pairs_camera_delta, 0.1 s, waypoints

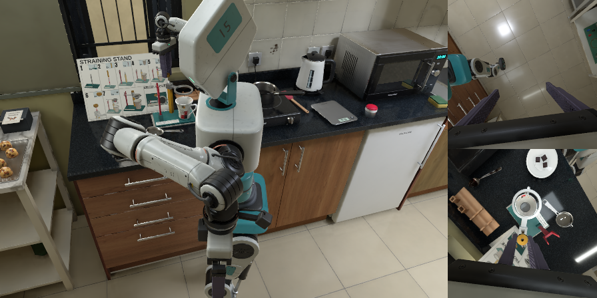R -282 -373 1613, -3 78 62, -46 54 -70, 28. L -11 276 747, -3 79 62, -2 62 -79, 128. Base. Camera 1850, 3 -79 -62

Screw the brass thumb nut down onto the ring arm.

R: position x=+6 y=+9 z=+3 rotation rx=-0.1 ry=+0.2 rz=+0.4 grip=-8 | L: position x=+0 y=+0 z=+0 | base forward=+0 left=+0 turn_left=+0.0
